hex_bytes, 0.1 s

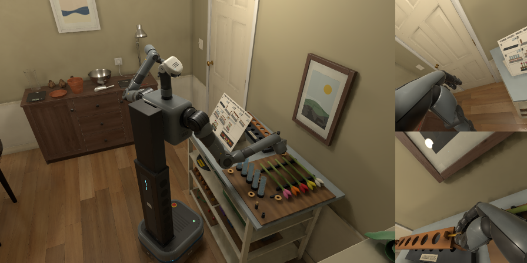R 537 1061 1460, -35 38 85, 93 26 26, 4, tips 17 36 123, 24 55 124, 6 59 124, -14 43 56. L -251 760 1917, 0 100 0, -68 0 -74, 96, tips 17 13 122, 29 -106 123, 6 -107 125, -18 -107 121. Base. Camera 1186, 0 56 83, 100 0 0

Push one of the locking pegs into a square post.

8107FE825800800800FFF8058127F48008008008007F37FA800800800800800800800800800000800800800800800800800800800800800800800800800
